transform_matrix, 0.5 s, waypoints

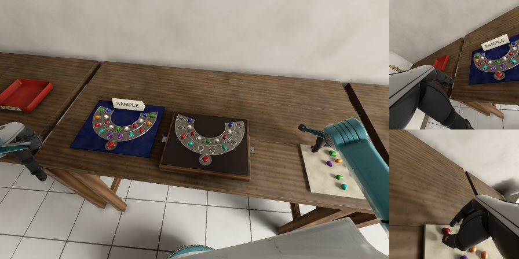R 374 -514 27, 1 -2 -100, 53 -85 2, 10, tips 15 29 125, 15 65 125, 6 44 74. L 412 302 199, 2 1 -100, -94 -34 -2, 96, tips 15 12 123, 21 -106 124, 4 -106 125. Base. Head -12 53. Camera 121 -15 594, 59 -13 -80, -21 -98 0
right matrix: 0.848 0.530 0.010 0.374 0.530 -0.848 -0.020 -0.514 -0.003 0.022 -1.000 0.027; gripper: 0.010; thumb: 0.015 0.029 0.125; index: 0.015 0.065 0.125; middle: 0.006 0.044 0.074
left matrix: 0.339 -0.941 0.017 0.412 -0.941 -0.339 0.009 0.302 -0.003 -0.019 -1.000 0.199; gripper: 0.096; thumb: 0.015 0.012 0.123; index: 0.021 -0.106 0.124; middle: 0.004 -0.106 0.125
base: 0.000 0.000 0.000
head: -0.211 0.925

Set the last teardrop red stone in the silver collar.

right matrix: 0.848 0.530 0.011 0.374 0.530 -0.848 -0.020 -0.514 -0.002 0.023 -1.000 0.021; gripper: 0.003; thumb: 0.015 0.034 0.124; index: 0.015 0.062 0.126
